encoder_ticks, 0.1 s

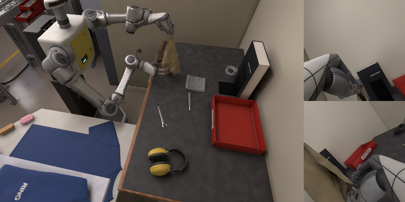R joints 39 16 -54 111 -32 -87 148, 668 12 1054, 80 54 -24, 56 -83 0, 14, tips 17 40 131, 24 69 134, 6 73 134, -11 74 131. L joints 80 38 -53 120 16 -101 83, 680 39 1288, 65 -8 -75, -76 -12 -64, 0, tips 18 -46 135, 18 -56 136, 6 -48 132, -11 -51 132. Torso joints 714. Base. Camera 748 -878 1820, -12 61 -78, 98 19 -1
2497,2226,1430,3306,1685,1059,3729,14,17,40,131,24,69,134,6,73,134,-11,74,131,2962,2483,1451,3412,2234,894,2994,0,18,-46,135,18,-56,136,6,-48,132,-11,-51,132,714,0,0,2048

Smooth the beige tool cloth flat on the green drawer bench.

2496,2222,1428,3307,1682,1055,3727,18,16,35,134,25,68,135,6,68,136,-12,69,131,2962,2483,1450,3412,2234,894,2994,0,21,-74,123,21,-38,129,6,-46,131,-11,-52,132,714,0,0,2048
